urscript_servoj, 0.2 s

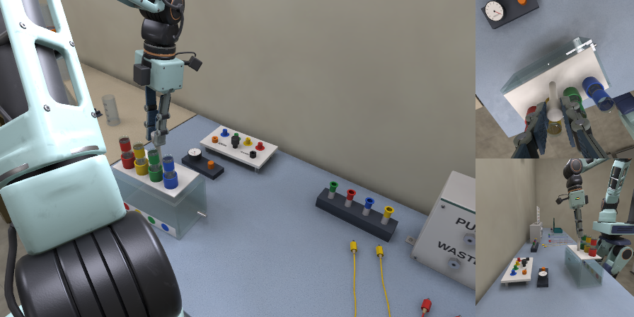R joints 108 -43 133 92 40 70 -158, 387 353 990, -18 4 -98, -16 -99 -1, 21. Torso joints 390. Base. Camera -39 -191 1443, 64 46 -62, 60 -80 2
servoj([1.8916, -0.7484, 2.3278, 1.6056, 0.6937, 1.2275, -2.7587])
rq_move(217)
set_torso([0.390])
set_base([0.000, 0.000, 0.0000])

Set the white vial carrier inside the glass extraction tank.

servoj([1.8933, -0.7570, 2.3313, 1.6054, 0.6968, 1.2271, -2.7598])
rq_move(255)
